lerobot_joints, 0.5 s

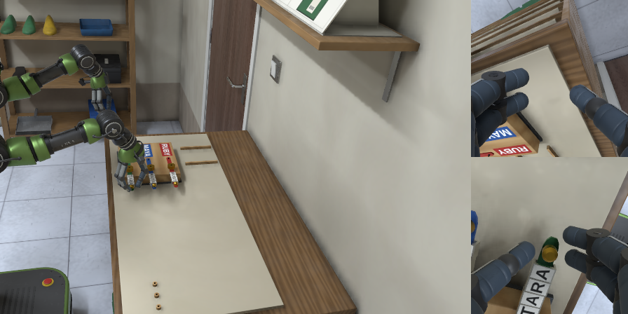R joints -14 -1 103 0 -65 166, 505 -139 72, 0 -17 -99, -91 -42 7, 24, tips 0 -21 146, 12 20 146, -12 20 147. L joints 17 -11 124 -16 -79 -134, 436 330 139, 16 -18 -97, 50 86 -8, 35, tips 0 26 146, 12 -26 147, -12 -25 146. Torso joints 759. Base. Camera 418 -1424 957, 28 82 -51, 96 -27 10
{"right_j1.pos": -14.0, "right_j2.pos": -1.4, "right_j3.pos": 103.2, "right_j4.pos": -0.4, "right_j5.pos": -65.2, "right_j6.pos": 165.8, "right_grip.pos": 19, "right_thumb_x.pos": 0.0, "right_thumb_y.pos": -21.4, "right_thumb_z.pos": 145.9, "right_index_x.pos": 11.5, "right_index_y.pos": 19.8, "right_index_z.pos": 146.3, "right_middle_x.pos": -11.5, "right_middle_y.pos": 20.5, "right_middle_z.pos": 147.2, "left_j1.pos": 17.3, "left_j2.pos": -10.9, "left_j3.pos": 123.6, "left_j4.pos": -15.7, "left_j5.pos": -78.5, "left_j6.pos": -133.5, "left_grip.pos": 28, "left_thumb_x.pos": 0.0, "left_thumb_y.pos": 26.4, "left_thumb_z.pos": 145.9, "left_index_x.pos": 11.5, "left_index_y.pos": -25.9, "left_index_z.pos": 146.8, "left_middle_x.pos": -11.5, "left_middle_y.pos": -25.4, "left_middle_z.pos": 146.4, "t1.pos": 758.6, "forward.pos": 0.0, "left.pos": 0.0, "turn_left.pos": 0.0}

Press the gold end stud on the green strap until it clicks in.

{"right_j1.pos": -5.8, "right_j2.pos": -12.8, "right_j3.pos": 111.5, "right_j4.pos": 22.6, "right_j5.pos": -47.6, "right_j6.pos": 147.5, "right_grip.pos": 19, "right_thumb_x.pos": 0.0, "right_thumb_y.pos": -21.5, "right_thumb_z.pos": 145.9, "right_index_x.pos": 11.5, "right_index_y.pos": 19.9, "right_index_z.pos": 146.4, "right_middle_x.pos": -11.5, "right_middle_y.pos": 21.4, "right_middle_z.pos": 147.1, "left_j1.pos": 17.4, "left_j2.pos": -11.0, "left_j3.pos": 123.7, "left_j4.pos": -15.6, "left_j5.pos": -78.5, "left_j6.pos": -133.5, "left_grip.pos": 28, "left_thumb_x.pos": 0.0, "left_thumb_y.pos": 26.5, "left_thumb_z.pos": 145.8, "left_index_x.pos": 11.5, "left_index_y.pos": -26.1, "left_index_z.pos": 146.8, "left_middle_x.pos": -11.5, "left_middle_y.pos": -25.8, "left_middle_z.pos": 146.5, "t1.pos": 758.5, "forward.pos": -0.1, "left.pos": 0.0, "turn_left.pos": 0.0}
